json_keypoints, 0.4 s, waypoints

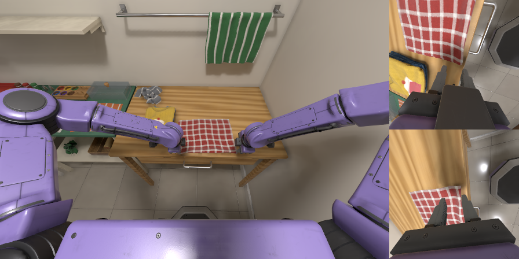R 447 -225 890, 30 0 -95, -95 0 -30, 37. L 447 86 889, 29 0 -96, -96 0 -29, 36. Base. Head 0 54. Camera 123 0 1492, 58 0 -81, 0 -100 0
{"right": {"points": [411.3, -224.7, 1005.0, 473.9, -224.6, 898.8, 419.9, -224.5, 882.0]}, "left": {"points": [412.2, 86.1, 1004.1, 420.6, 85.7, 881.1, 474.4, 85.8, 897.6]}, "base": [0.0, 0.0, 0.000], "head": [0.001, 0.951]}

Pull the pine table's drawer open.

{"right": {"points": [482.9, -195.8, 1040.0, 550.6, -185.0, 936.5, 494.3, -207.0, 916.9]}, "left": {"points": [332.3, 48.5, 977.1, 360.1, 48.3, 857.4, 408.2, 48.4, 880.4]}, "head": [0.003, 0.950]}
